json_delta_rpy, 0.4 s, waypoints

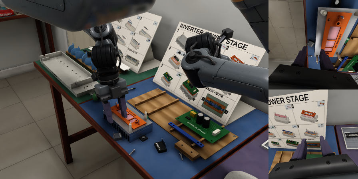R 474 -101 206, 76 0 -65, 0 -100 0, 42. L 181 103 79, -3 -26 -97, 95 -29 4, 42. Base. Camera -281 -431 601, 62 60 -51, 70 -72 -1

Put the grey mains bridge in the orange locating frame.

{"right": {"position": {"x": -0.1, "y": 0.0, "z": -0.1}}, "left": {"position": {"x": -14.8, "y": -3.5, "z": -1.0}, "rotation": {"roll": 10.7, "pitch": 2.4, "yaw": 43.3}}, "base": {"forward": 0.0, "left": 0.1, "turn_left": 0.0}}
